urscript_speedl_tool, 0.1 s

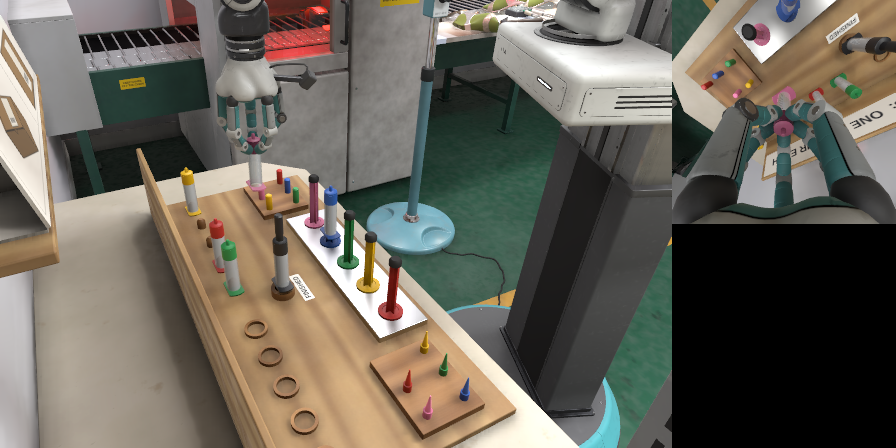R -139 376 795, -1 100 0, -89 -1 -46, 16, tips 0 -17 145, 15 -5 145, 9 13 145, -9 13 145, -16 -5 145. Base. Camera 588, 1 56 83, 100 -1 0

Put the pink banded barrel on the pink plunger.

speedl(in_tool([0.038, -0.192, -0.081, 0.00, 0.00, 0.00]), a=5)
rq_move(253)
set_thumb([0.000, 0.000, 0.000])
set_index([0.000, 0.000, 0.000])
set_middle([0.000, 0.000, 0.000])
set_ring([0.000, 0.000, 0.000])
set_little([0.000, 0.000, 0.000])
set_base([0.000, 0.000, 0.00])
